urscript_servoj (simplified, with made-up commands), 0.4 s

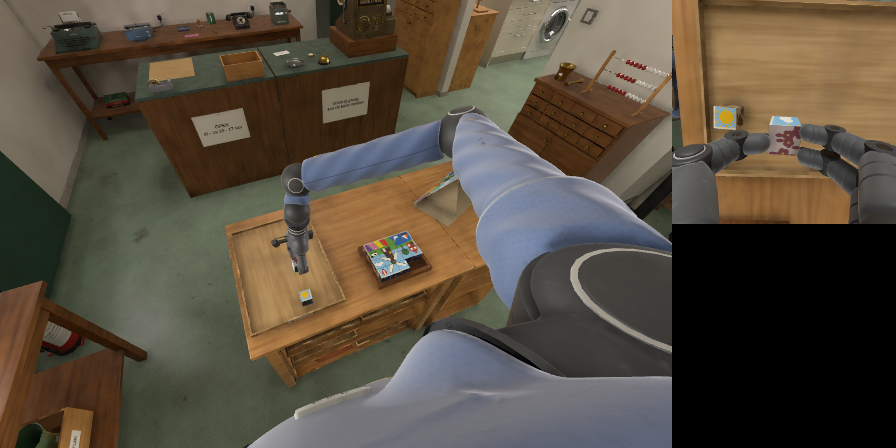R joints 70 41 -99 105 -67 -18 158, 658 -169 108, 2 9 -100, 99 -13 0, 32, tips 0 -27 159, 15 27 160, -15 27 160. Torso joints 908. Base. Head -28 50. Camera 127 -40 959, 56 -30 -77, -47 -88 0
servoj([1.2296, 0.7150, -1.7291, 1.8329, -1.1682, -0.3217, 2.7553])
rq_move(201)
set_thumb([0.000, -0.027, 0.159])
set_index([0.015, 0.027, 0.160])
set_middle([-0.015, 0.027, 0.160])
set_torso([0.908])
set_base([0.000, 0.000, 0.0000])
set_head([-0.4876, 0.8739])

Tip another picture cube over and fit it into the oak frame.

servoj([1.0702, 0.9487, -1.6469, 1.8282, -0.6790, -0.0275, 2.4268])
rq_move(226)
set_thumb([0.000, -0.022, 0.156])
set_index([0.015, 0.023, 0.158])
set_middle([-0.015, 0.021, 0.158])
set_base([0.000, 0.000, 0.0015])
set_head([-0.4866, 0.8739])
